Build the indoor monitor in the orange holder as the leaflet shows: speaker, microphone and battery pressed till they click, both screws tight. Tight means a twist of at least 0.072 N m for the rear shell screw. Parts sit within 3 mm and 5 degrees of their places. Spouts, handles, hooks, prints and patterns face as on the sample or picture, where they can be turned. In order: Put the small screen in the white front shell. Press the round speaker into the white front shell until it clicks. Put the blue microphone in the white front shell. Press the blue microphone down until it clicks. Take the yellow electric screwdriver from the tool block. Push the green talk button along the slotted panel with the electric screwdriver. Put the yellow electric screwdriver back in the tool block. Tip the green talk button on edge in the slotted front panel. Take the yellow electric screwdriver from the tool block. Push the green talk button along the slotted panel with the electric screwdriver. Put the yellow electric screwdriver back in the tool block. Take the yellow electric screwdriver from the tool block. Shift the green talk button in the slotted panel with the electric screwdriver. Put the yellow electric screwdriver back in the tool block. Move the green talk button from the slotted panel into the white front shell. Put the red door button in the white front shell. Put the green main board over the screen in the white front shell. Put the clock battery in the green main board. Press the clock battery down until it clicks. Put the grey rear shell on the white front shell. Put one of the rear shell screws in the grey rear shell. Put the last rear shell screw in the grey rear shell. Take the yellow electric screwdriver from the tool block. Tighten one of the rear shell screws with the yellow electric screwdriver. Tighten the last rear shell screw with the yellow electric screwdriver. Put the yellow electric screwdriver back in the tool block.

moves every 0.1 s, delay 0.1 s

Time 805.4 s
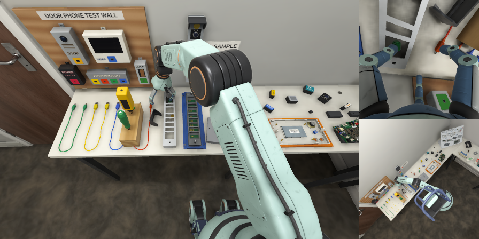C558 R475660382481598500403481513096t500443647i548528647m452528647e519559312

R501500500
R501500501500501500500t500501500
hold
R500500500
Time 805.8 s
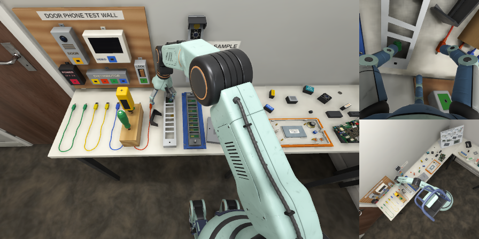C558 R475660382481598500403481514096t500443647i548528647m452528647e519558312

hold
hold
hold
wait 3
R500495500
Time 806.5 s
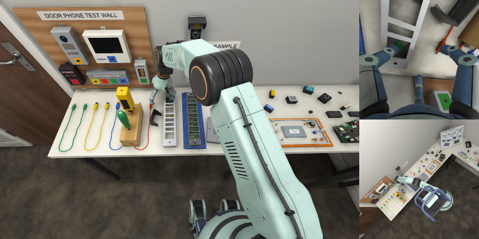C558 R475660382481598500403481514095t500444647i548528647m452528647e519558312

R501491500
R502490499500498499500
R504493499500496498500t500505500i496498500m504498500
R505496499501495497500
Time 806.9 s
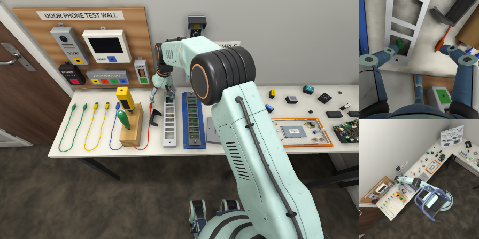C558 R476656382482598500402482512094t500445647i548528647m453527647e520556311

R506500499501494497500i496498500m504498500
R506501499501494497500t500503500i496497500m504498500
R507501499501494497500t500504500i496497500m504497500
R506501498501494497500t500504500i496497500m504497500
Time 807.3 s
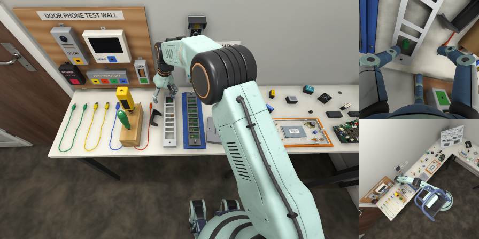C558 R478656382486599500401486504084t500449647i543525647m457525647e520556310

R506501498500495496500t500504500i496498500m504497500
R506501499500495496500t500505500i495498500m504498500
R506501499501494497500t500505500i496498500m505498500
R506501498501494497500t500505500i496497500m505498500
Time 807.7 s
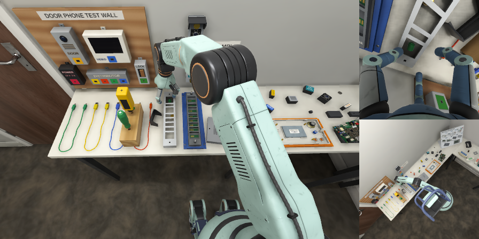C558 R482657381492600500401492494071t500456647i538522647m462522647e520555310

R507500499500494497500t500505500i495497500m505497500
R506501499500494497500t500505500m505497500
R506502499500495496500t500506500i495497500m505497500
R506501498500495496500t500506500i495497500m505497500
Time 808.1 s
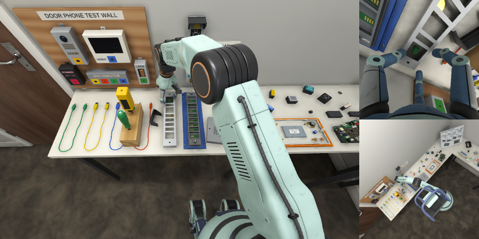C558 R485657380497600500401497485059t500462647i533519647m468519647e519555310

R506501498500495497500t500506500i495497500m505497500
R504503499500496498500t500506500i495497500m505497500
R502505500t500506500i495497500m505497500
R501505500500499499500t500506500i495497500m505497500
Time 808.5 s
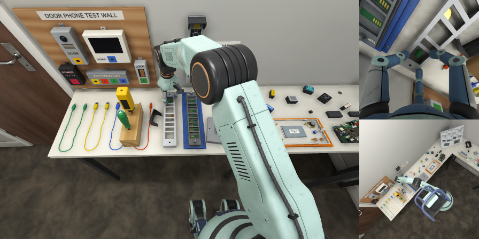C558 R486658380500600499402499480045t500470647i527515647m474515647e519555310

R500504500t500506500i495497500m505497500
R500502500t500506500i495497500m505497500
Rt500506500i495497500m505497500
Rt500506500i495497500m505497500
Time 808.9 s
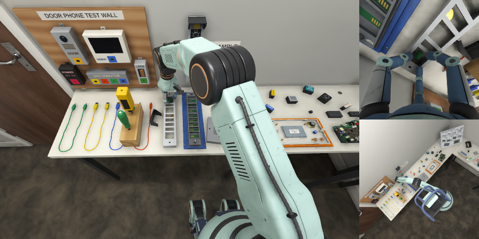C558 R487659380500600500402500479030t500478647i521512647m480512647e519556310

Rt500506500i495497500m505497500
Rt500506500i495497500m505497500
Rt500506500i495497500m505497500
Rt500506500i495497500m505497500
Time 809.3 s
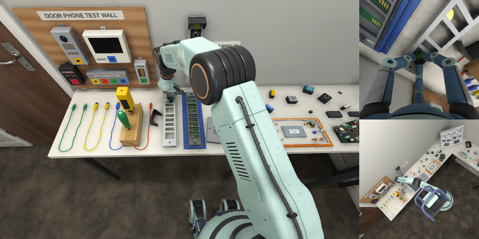C558 R487659380500600500402500479017t500485647i515509647m485509647e519556310

Rt500506500i495497500m505497500
Rt500506499i494497499m505497499
Rt500506499i494497499m505497499
Rt500505500i495497500m505497500
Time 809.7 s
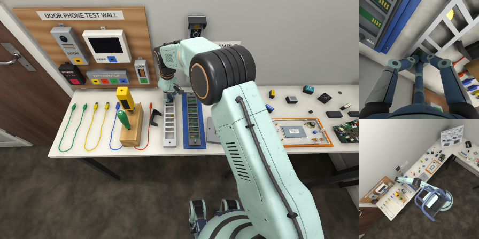C558 R487659380500600500402500479002t500493646i509505647m491505647e519556310

Ri496497500m504497500
Rt500501499i497498499m503498499
Rt500506497i494496496m506496496
Ri494496496m506496496
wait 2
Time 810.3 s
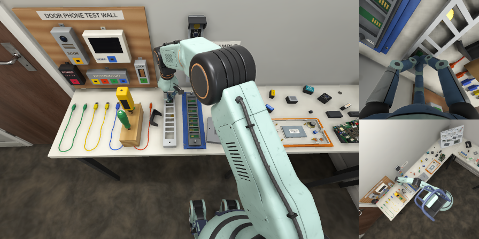C558 R487659380500600500402500479000t500494647i507504647m493504647e519556310

R500501500
R500503500
R500504500
R500505500
R500504500
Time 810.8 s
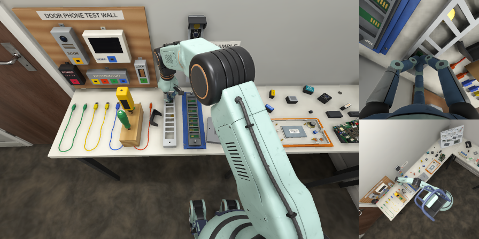C558 R487661380500600500402500479000t500494647i507504647m493504647e519557311

R500504500i495497497m505497497
R500503500t500505497
R500502500t500504498
R500502500
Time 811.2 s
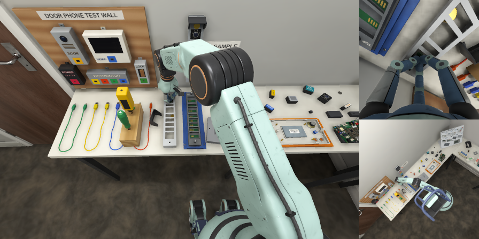C558 R487662380500600500402500479000t500494647i507505647m493505647e519557311

Rt500504498
R500503500
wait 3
Ri495498498m504498498
hold
hold
R500503499500504500500t500504498
R500502499500508500500
R501502499500512500500i496498498
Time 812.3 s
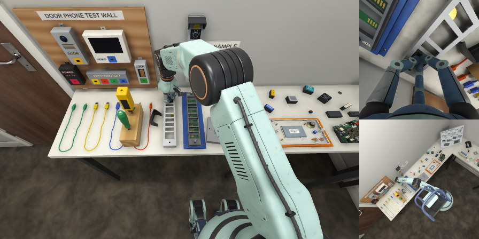C558 R486662380500600500401500483000t500494647i507505647m493505647e519557311

R501502500500515500500
R501502500500517500500t500503498
R500502499500519500500
R500502499500519500500
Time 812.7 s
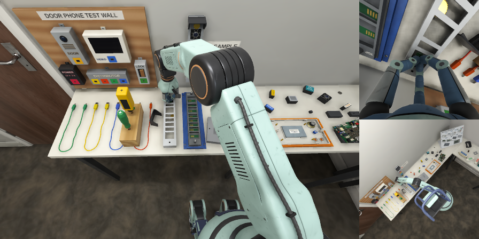C558 R487662380500600500400500502000t500494647i507505647m494505647e519557311

R501502499499518501500
R501502499499518501500
R501502500500518500500
R500502500500511500500
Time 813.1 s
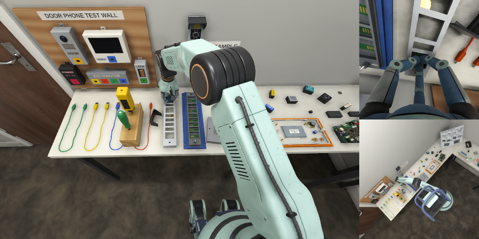C558 R487662379499600500406499533000t500494647i507505647m494505647e519556311

hold
hold
Rt500507496i491495494m508495495
Rt500512493i486492490m513492491
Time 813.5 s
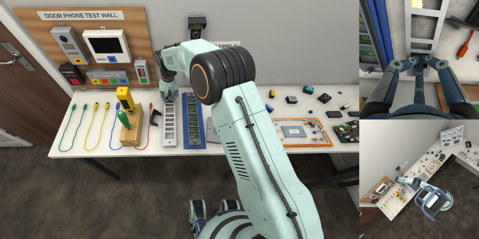C558 R487662379499600500408499539000t500494647i507505647m494505646e519556311

Ri486491491m514491491
hold
hold
R500501500500505500500t500512494i486491491
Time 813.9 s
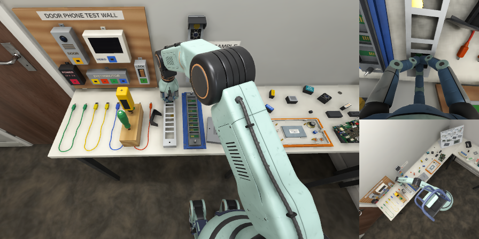C558 R487662379499600500408499539000t500495646i506504646m494504646e519556311

R500501500500511500500
R500501500500515500500
R500502500499517500500m514491491
R500502500499519500500
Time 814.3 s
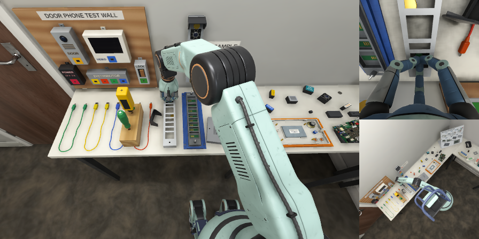C558 R487662379500600500414499551000t500495646i506504646m494505646e519556311

R500502500500521500500
R500502500500521500500
R500502500500521500500t500508497i491494495m508494496
R500502500500521500500t500507497i492495496m507495496
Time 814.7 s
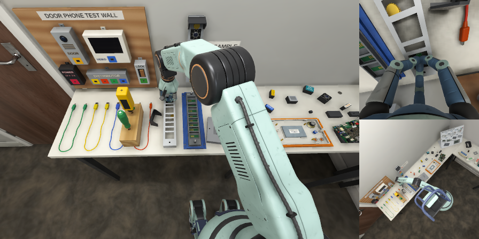C558 R487662380500600500436500576000t500495646i506504646m495505646e519557311

R499502500500520500500
R499502501500512500500
hold
R500502500
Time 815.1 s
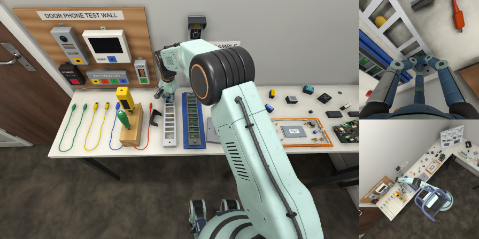C558 R487662380500600500454500589000t500494647i507505647m494505646e519557311

Rt500508496i491494494m508494495
Rt500509496i489493494m510493495
Rt500510495i488493493m511492494
Rt500511494i487492492m512492493
Ri486491491m513491492
Rt500512493i485491490m514491491
R500501500m514490491
R500500500t500512493
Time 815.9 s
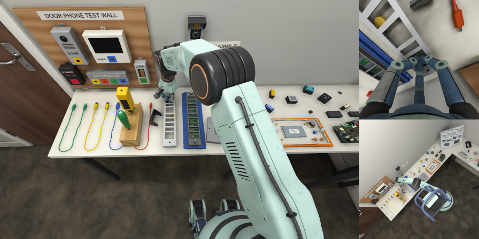C558 R487662380500600501454500589000t500495647i506505647m495505647e519556311

R500499499499497500500
R500498499500492500500
R499498499500487500500
R498499498500483500500
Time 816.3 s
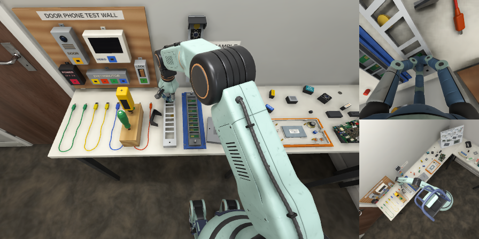C558 R487662379500600500445500583000t500495647i506505647m494505647e519556310

R498500498500482500500
R499500498500482500500
R499500499500481500500t500506497i493495496m507495496
R499500499500482500500t500504498i495497497m504497497
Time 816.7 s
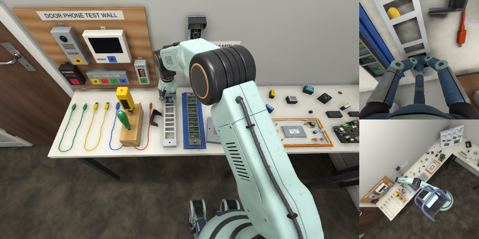C558 R486662378500600500424500565000t500495647i506505647m494505647e519555310

R500501499500484500500
R500501499500486500500i495497497
R500502500500491500500t500504497
R500502500500496500500
